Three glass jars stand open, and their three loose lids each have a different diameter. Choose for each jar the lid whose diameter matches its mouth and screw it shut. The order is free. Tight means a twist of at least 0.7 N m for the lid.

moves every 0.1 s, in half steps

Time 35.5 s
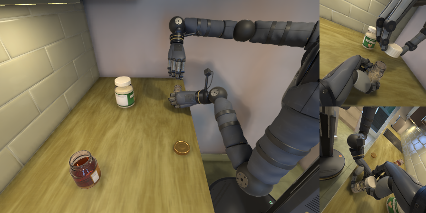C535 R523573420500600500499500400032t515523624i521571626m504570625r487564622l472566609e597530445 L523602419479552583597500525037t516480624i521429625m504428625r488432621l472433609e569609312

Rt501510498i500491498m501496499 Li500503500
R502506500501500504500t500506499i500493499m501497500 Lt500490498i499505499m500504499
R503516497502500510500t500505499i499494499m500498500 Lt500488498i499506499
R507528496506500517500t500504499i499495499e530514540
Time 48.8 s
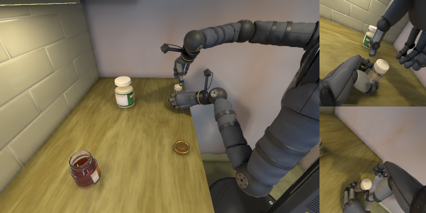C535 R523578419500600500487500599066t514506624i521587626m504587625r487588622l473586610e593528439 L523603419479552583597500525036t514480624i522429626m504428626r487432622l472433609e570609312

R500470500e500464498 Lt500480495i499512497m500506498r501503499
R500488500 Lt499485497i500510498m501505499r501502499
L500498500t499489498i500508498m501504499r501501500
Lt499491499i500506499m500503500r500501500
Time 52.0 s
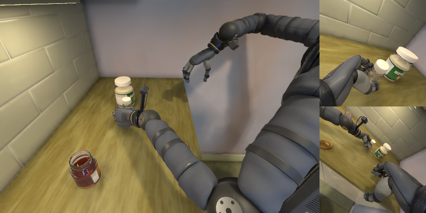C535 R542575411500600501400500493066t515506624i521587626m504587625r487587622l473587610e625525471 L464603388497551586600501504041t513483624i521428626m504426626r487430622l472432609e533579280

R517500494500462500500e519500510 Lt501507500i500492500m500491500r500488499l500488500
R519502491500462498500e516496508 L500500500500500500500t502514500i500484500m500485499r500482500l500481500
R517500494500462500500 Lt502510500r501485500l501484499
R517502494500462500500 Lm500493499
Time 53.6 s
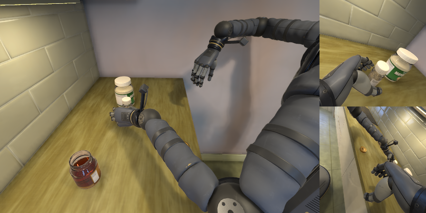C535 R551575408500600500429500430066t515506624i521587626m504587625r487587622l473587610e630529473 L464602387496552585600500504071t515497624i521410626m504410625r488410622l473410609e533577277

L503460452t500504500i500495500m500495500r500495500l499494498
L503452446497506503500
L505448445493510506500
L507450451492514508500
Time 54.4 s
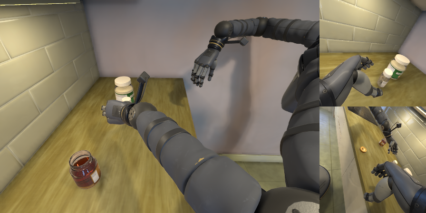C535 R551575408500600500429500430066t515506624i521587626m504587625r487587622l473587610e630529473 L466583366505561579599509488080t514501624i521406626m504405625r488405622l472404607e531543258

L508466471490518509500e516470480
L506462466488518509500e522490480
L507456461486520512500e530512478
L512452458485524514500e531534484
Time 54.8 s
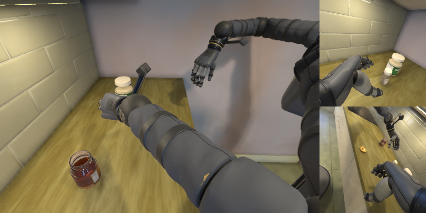C535 R551575408500600500429500430066t515506624i521587626m504587625r487587622l473587610e630529473 L468575359510568573595514474080t514501624i521406626m504405625r488405622l472404607e535540254

L520450456483528514500e532548488
L530458454481530515500e531550492
L541470457481530515500
L550482461481530517500
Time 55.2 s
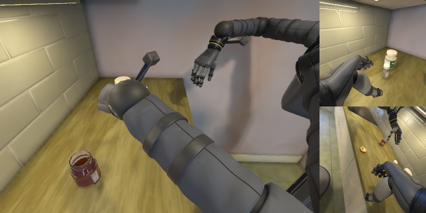C535 R551575408500600500429500430066t515506624i521587626m504587625r487587622l473587610e630529473 L473567350516577562587518455080t514501624i521406626m504405625r488405622l472404607e542549252

L559492463481530517500
L565498464481530515500
L568500465481530515500
L565508472481530515500
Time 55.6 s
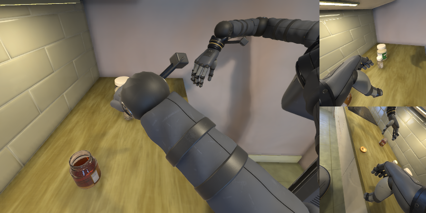C535 R551575408500600500429500430066t515506624i521587626m504587625r487587622l473587610e630529473 L488566340517588545571521432080t514501624i521406626m504405625r488405622l472404607e550555249

L562520483480528513500e524526498
L556532495480528513500e519524502
L553544506481530515500e516512498
L550552513481530515500e513500493
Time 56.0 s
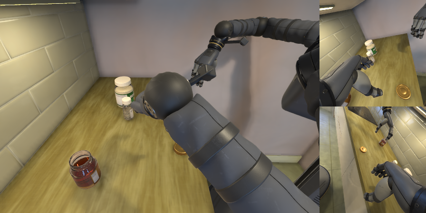C535 R551575408500600500429500430066t515506624i521587626m504587625r487587622l473587610e630529473 L500572338515595529552517417080t514501624i521406626m504405625r488405622l472404607e555559249

L551558514483528514500e511496493
L551558516483528514500e508504498
L551558516481528515500e504518507
L549556515481528515500
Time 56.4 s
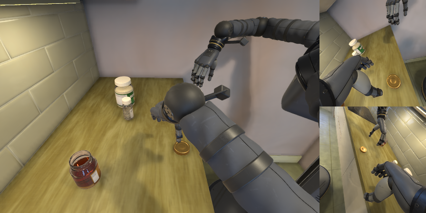C535 R551575408500600500429500430066t515506624i521587626m504587625r487587622l473587610e630529473 L511585341509599513532509406080t514501624i521406626m504405625r488405622l472404607e557561249

L545552516485526514500
L540546513486522512500
L531534509490516509500
L520522506493512506500
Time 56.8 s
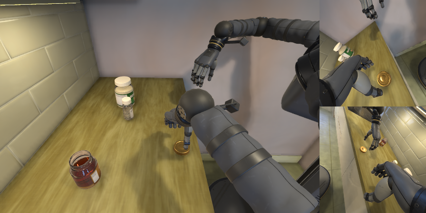C535 R551575408500600500429500430066t515506624i521587626m504587625r487587622l473587610e630529473 L519595343501600501516501401080t514501624i521406626m504405625r488405622l472404607e556560249

hold
hold
hold
hold
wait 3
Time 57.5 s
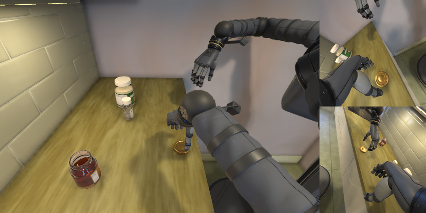C535 R551575408500600500429500430066t515506624i521587626m504587625r487587622l473587610e630529473 L520596343500600500513500401080t514501624i521406626m504405625r488405622l472404607e556559249

L502512500
L502524500
L502538500
L500546500
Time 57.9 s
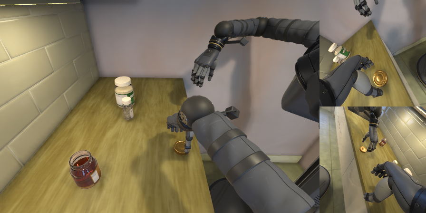C535 R551575408500600500429500430066t515506624i521587626m504587625r487587622l473587610e630529473 L520601343500600500513500401080t514501624i521406626m504405625r488405622l472404607e557560249

L500544500
L500536500t501496500i500502500m500504500r500503500l500504502
L500526500t500489500i500510500m500512500r500511500l500511502
L502516500t500489500i500510500m500512500l500511502
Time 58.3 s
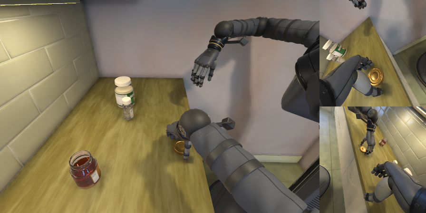C535 R551575408500600500429500430066t515506624i521587626m504587625r487587622l473587610e630529473 L520609343500600500513500401076t515499625i521407626m504407625r488407622l472407608e558561249

Lt500489500i500510500m500511500r500511499
L500502500500502500500t500497500i500503500m500505500r500505499l500503500
Lt500502500i500504500m500501500r500504500
L500502500500498500500t500494500m500502500r500504500l500504500
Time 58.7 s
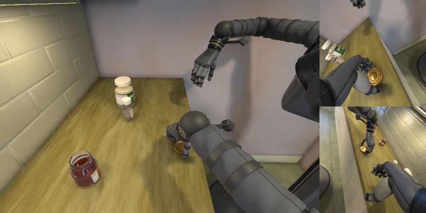C535 R551575408500600500429500430066t515506624i521587626m504587625r487587622l473587610e630529473 L520610343500600500512500401058t515490625i521417626m504419625r488419621l472417609e558561249

Lt501475497i499511499m500506499
Lt503459490i499518497m501510498
Lt504458488i499521496m501512497
R500500500 Lt503462489i499523496m501515497r500502500l500502500
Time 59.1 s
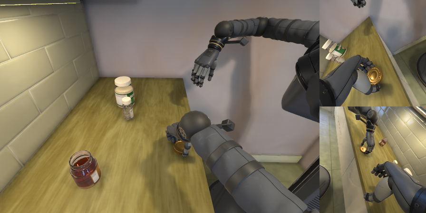C535 R551575408500600500429500430066t515506624i521587626m504587625r487587622l473587610e630529473 L520610343500600500513500401052t515485624i521417626m504418625r488422621l472420609e558562249

L500500500t502471493i499519497m501513498r500503500l500503500
L500492502t501480496i499514498m501510498
L501482506t501487498i499510499m501508499
L503474520500498500500t501490499i499508499m501507499
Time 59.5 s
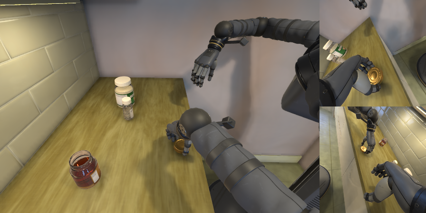C535 R551575408500600500429500430066t515506624i521587626m504587625r487587622l473587610e630529473 L520608344500600500513500401053t515486624i521418625m504418625r488425621l472423609e557561249

L503474538500494500500t500493500i499506500m500506500
L505480563500490500500t500494500i500504500m500505500
L507490581500488500500t500492499i500504500
L505502581500488500500t500487499i500506500m501505499
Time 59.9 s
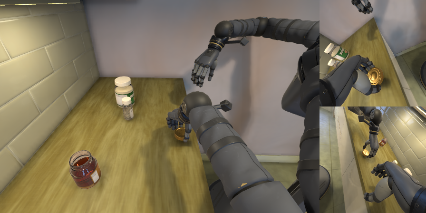C535 R551575408500600500429500430066t515506624i521587626m504587625r487587622l473587610e630529473 L522604358500600500521500402055t515489624i521418626m503419626r488425621l472423609e544559255

L504514569500490502500t501483498i499508499m501506498
L505522546500494502500
L504524526502496500500i499509499m500507499
L503520512i499508499
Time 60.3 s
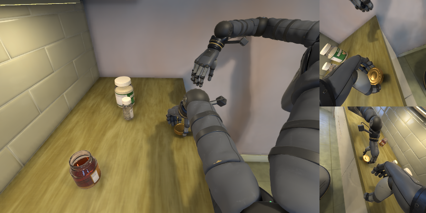C535 R551575408500600500429500430066t515506624i521587626m504587625r487587622l473587610e630529473 L522608366500600499525500403054t515488624i521418625m504419625r488425621l472423609e535562263

L501514504t500488499i500506500m500505499
L500508500500502500500t500496500i500502500m501502500
Lt500501500i500499500m501499500r500499500l500499500
Lt500502500i500498500m500497500r500497500l500497500
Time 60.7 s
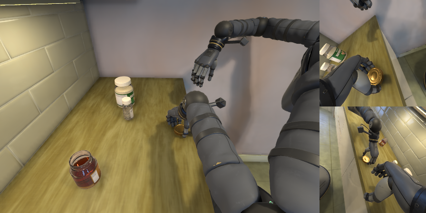C535 R551575408500600500429500430066t515506624i521587626m504587625r487587622l473587610e630529473 L522610367500600500525500403056t515490625i521417625m504419625r488425621l472423609e535563264

L500502500500498500500t500503500i500496500m500496500r500496500l500496500
Lt500504500i500495500m500495500r500495500l500495500
Lt500512500i500488500m500487500r500483500l501488499
Lt500514499i500491500m500485500r500483500l500485497
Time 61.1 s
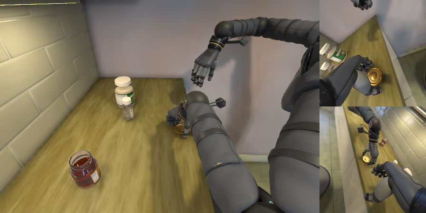C535 R551575408500600500429500430066t515506624i521587626m504587625r487587622l473587610e630529473 L522610367500600500525500403073t515498625i521408626m504411625r488412622l473412609e535563264

Lt500512499m501486500r500488500
L502498500t500502500m501490500
L500488500
L498474500t500497501m500501500
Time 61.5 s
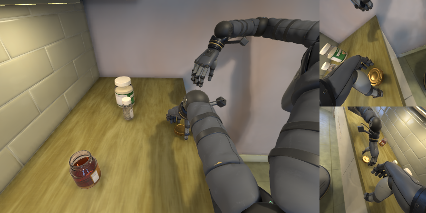C535 R551575408500600500429500430066t515506624i521587626m504587625r487587622l473587610e630529473 L522609367500600500525500403086t515503624i522405626m505399625r488405622l472404606e535563263

L495460495502498500500t500498500m499506500
R500500498t500496500i500504500m500504500r500504500l499506498 L493452487503494497500t500506500i499493500m499499500r500493500l500495498
R490506486t500492500i500508500m500508500r500508500l500507498 L484458477509486496500t500508499i500491499m500495500r500491500l500493497
R480516470t500493500l500507497 L474468469513480495500r500492500
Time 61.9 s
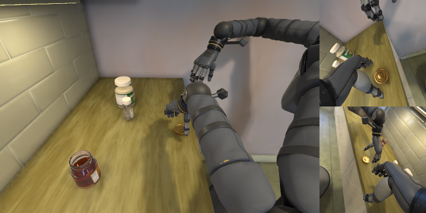C535 R550576406500600500429500430076t515501624i521592626m504592625r487593622l473592608e629529473 L520599364502600505532504405096t515509624i521398625m504398625r487398622l472398604e536557260

R465526449l500506498 L465480457517474492500
R453532433e435508462 L459486450519470491500i500499500
R444538423l500501500e421510447 L456492447519470493500
R441542419500500500500l499500500e422514441 L456492447519470493500
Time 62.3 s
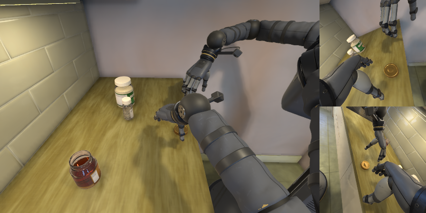C535 R539584391500600500429500430081t515499624i521595626m504595625r487595622l473596607e616531465 L511596354505598520552514416096t515510624i521396625m504396625r487395622l472397603e553565253

R441544418 L459492448520468491500
R439542418 L461492448520468491500
R444538421l500502499e441550426 L461494448520468491500
R450536428e452550429 L459494450520470491500
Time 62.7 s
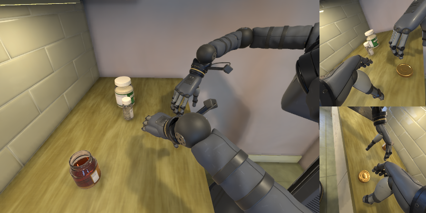C535 R527592374501600500429501430081t515499624i521595626m504595625r487595622l472594608e601538450 L502595343505593536571522434096t515510624i521396625m504396625r487395622l472397603e568572251

R462528443 L459492450519470493500
R472520461 L461492450519468493500
R486510483 L462492452520468491500
R497502495 L462492452520470491500
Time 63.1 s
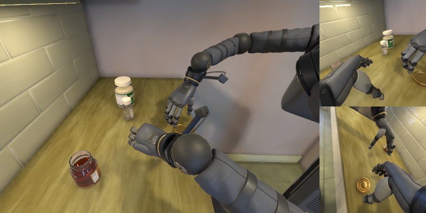C535 R522596367500600500429500430081t515499624i521595626m504595625r487595622l473594608e595543440 L493593333501586550586525455096t515510624i521396625m504396625r487395622l472397603e577576253

L462492452519470491500
L461494450519468491500
L461494450520468491500e519512510
L461494450521468493500
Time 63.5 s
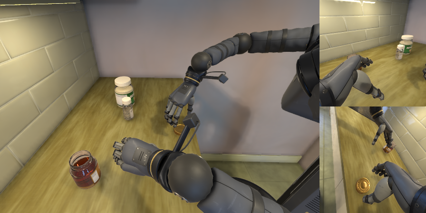C535 R522596367500600500429500430081t515499624i521595626m504595625r487595622l473594608e595543440 L485591322493578562595524480096t515510624i521396625m504396625r487395622l472397603e581580255

L461492450521470493500
L462492452519470491500
L462492452519468491500
L460494454520468491500
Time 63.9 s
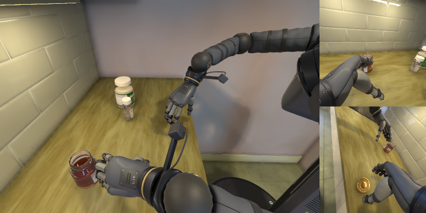C535 R522596367500600500429500430081t515499624i521595626m504595625r487595622l473594608e595543440 L476589312482569570598519506096t515510624i521396625m504396625r487395622l472397603e583583258

L458494455521468493500
L457496457519468493500
L453498460519470491500
L452498464520470491500
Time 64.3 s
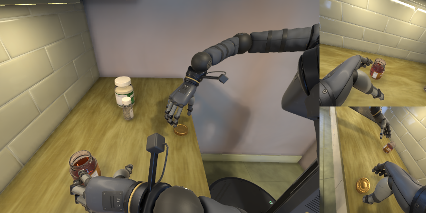C535 R522596367500600500429500430081t515499624i521595626m504595625r487595622l473594608e595543440 L467588304471561574595512528096t515510624i521396625m504396625r487395622l472397603e580586262

L455496466519470491500
L461496468517472494500
L469498475513478495500
L479498482509486496500
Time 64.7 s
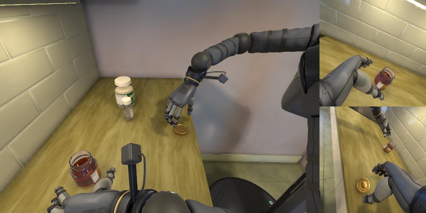C535 R522596367500600500429500430081t515499624i521595626m504595625r487595622l473594608e595543440 L457587297459552575588501548096t515510624i521396625m504396625r487395622l472397603e575590266

L488498493
L498500499500498500500
hold
hold
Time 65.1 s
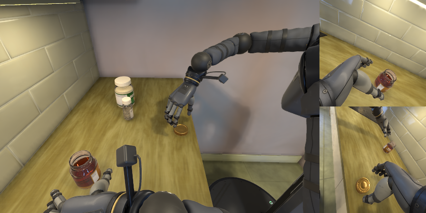C535 R522596367500600500429500430081t515499624i521595626m504595625r487595622l473594608e595543440 L457587296458552574587500549096t515510624i521396625m504396625r487395622l472397603e574590266

L500498500
hold
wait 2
R500512502 L498506507
R502526501e506528499 L494512516
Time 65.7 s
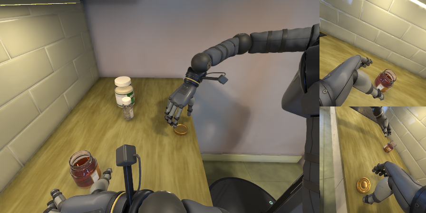C535 R522598367500600500429500430081t515499624i521595626m504595625r487595622l473594608e595543440 L456588297458552574587500549096t515510624i521396625m504396625r487395622l472397603e574590267

R502540501e509548494 L487520524
R502546500 L482526529
R502544500 L480532536
R502538500e506532492 L478534538
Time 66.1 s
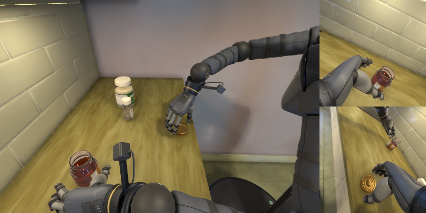C535 R522607367500600500429500430081t515499624i521595626m504595625r487595622l473594608e597551439 L452594304458552574587500549096t515510624i521396625m504396625r487395622l472397603e571593270

R500526502e508534492 L477534541
R500516502e507526494 L479534540
R500508500e503512497 L480530538
Rt500505500i500497500m500496500r500496500l500495502e502504500 L483524531t500494500i500505500m500505500r500504500l500503502
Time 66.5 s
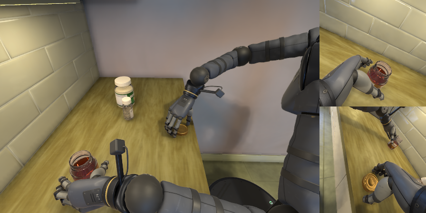C535 R522610367500600500429500430081t515499624i521595626m504595625r487595622l473594608e598557438 L447601312458552574587500549096t515510624i521396625m504396625r487396622l472397603e567596276

Rt500513500i500489500m500488500r500488500l500488502 L487516522t500486500i500512500m500512500r500511500l500509504
Rt500513500m500488500r500488500 L493510512t500487500i500513500m500512500r500511500l500509504
R502500500500502500500t500510500i500489500m500488500r500490500l500497500 L498504507t500488500i500512500m500512500r500511500l500507503
Rt500504500i500496500m500495500l500500499 Li500506500m500505500r500510500l500508502
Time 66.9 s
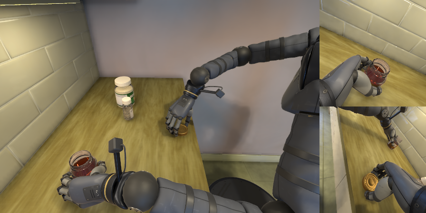C535 R522610367500600500428500430057t515511624i521583626m504582625r487582622l473583610e598557438 L446603315458552574587500549068t515495624i521412625m504411625r488409622l472407608e565597279

Rt500499500i500501500m500497500 Li500505500m500505500r500504500
Rt501515498i500494499m500497499r500497500l500497500 Lt500492500m500501500r500506500l500506501
Rt502532494i500485498m500493499 Lt501479499i499511500m500505500
R500500502500498500500t503544487i500477496m500489497 Lt502466495i499517499m500508499
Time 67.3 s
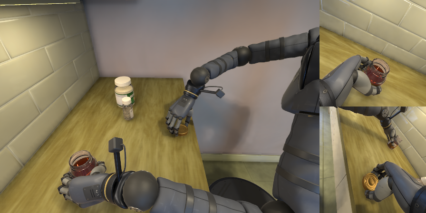C535 R522610367500600500428500430053t515514624i521583625m504582625r487579622l473581609e598557438 L446603315458552574587500549064t515492624i521413625m504413625r487414622l472414609e565597279

Rt503536491i500480497m500489498 Lt502466494i499518499r500504500
Rt502531493m500487498r500496500l500496500 Lt502468495m500509499l500502500
Rt501524495i499483498m500490498 Lt502473496i500515499m500508499
Rt501517497i499488499m501492499 Lt501478497i500512499m500506499r500503500
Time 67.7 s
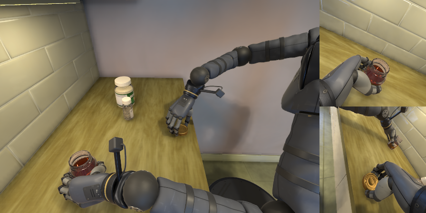C535 R522610367500600500429500430053t515515624i521583625m504582625r487575622l473577609e598557438 L446603315458552574587500549063t515491625i521413625m504413625r487414622l472416609e565597279

Rt500512498i500490499m501494499 Lt501482499i500510500m500504500
Rt500509499i500492500m501495500 Lt500486499i500508500m500503500r500502500
Rt500507500i500494500 L501498498t500489499i500506500m500502500
Lt500487499i500507500m500503500
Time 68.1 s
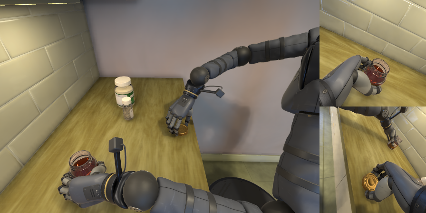C535 R522610367500600500429500430055t515512624i521582625m504581625r487575622l473577609e598557438 L446603314458552574587500549064t515492624i521413625m504413625r487414622l472416609e565597279

Rt501511499i499493499m500495499 Lt500483499i500509500m500504500
Rt501516498i499491499m500495499 Lt501482499i500510500
R500494500t501518498m500494499 L500494500
R500484500t501517498 L500484500
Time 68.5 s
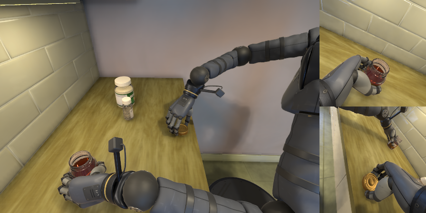C535 R522609367500600500429500430054t515513624i521582625m504581625r487575622l473577609e598557438 L446602314458552574587500549064t514492624i521413625m504413625r487414622l472416609e565597279

R500468508500496500500t501516498 L505470505
R502456524500490500500t501515498m500495499 L512460516
R503448545500482500500t501514498i500492499 L527462535502504500500
R501448565500474500500 L540470554500508500500e514506505
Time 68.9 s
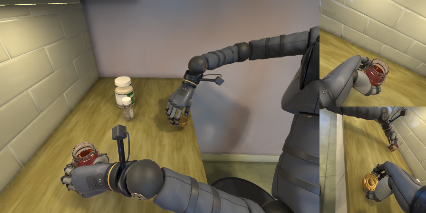C535 R522600373500600500436500423054t515513624i521582625m504581625r487575622l473577609e599553441 L449596319459552575588500548064t513492624i521413625m504413626r487414622l472416609e565598280

R501448580500468500500t501513499i500493500e510458535 L550482570500510500500e521512511
R501450588500464500500e508446535 L556492579500510500500e528518522
R500450593500462500500e507450527 L561498584500512500500e529520528
R500452593500462500500e502454518 L562498586500512502500t504482499i499510500m500505499e530520530
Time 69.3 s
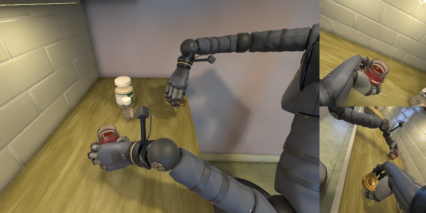C535 R522589392500600500459500409054t515513625i521582625m504581625r487575622l473577609e601543448 L462595336465552578591500541064t513492624i521414625m504413626r487414622l472416609e571601284

R500452593500462500500e498456509 L562496586500512500500e528520532
R501450590500462500500e491460498 L562496586500512500500e526518533
R501454588500462500500t500514498i500491499e487456489 L562498586500512500500t503481498e527516535
R499456582502464500500e481458480 L561498584502512500500t502480498i500511499e525516537
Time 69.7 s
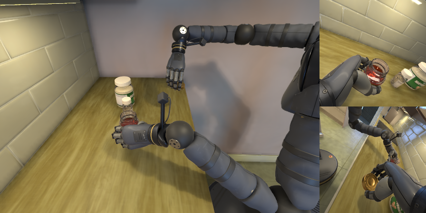C535 R522579412500600500485499401054t515513624i521582625m504581625r487575622l473577609e600534449 L475595355472552580594500533064t515492624i520413625m503413625r487414622l472416609e577605292

R500462570502470500500 L559496584502512500500e523514536
R502472551500478500500 L559498584500512500500e512506516
R501482531500486500500 L562498586500512500500t502482499e502500500
R501492512t500513499i499493500 L561498584500512500500t502483499i500510500e498500499
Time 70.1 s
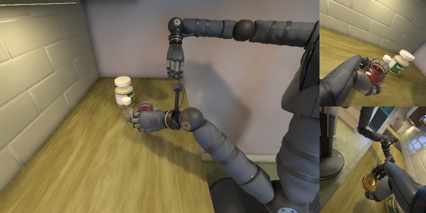C535 R522574421500600499499499400054t515513624i521582625m504581625r487575622l473577609e596529444 L488595374479552583597500525064t514492624i520414625m503413625r487414622l472416609e580607296

L561496584500512500500t502485499i500509500e490500502
L561496584500510500500m501504500e494504516
L562498586500510500500e488506519
Rt501515498i500491499 L562498586500512500500t503484499e480504519
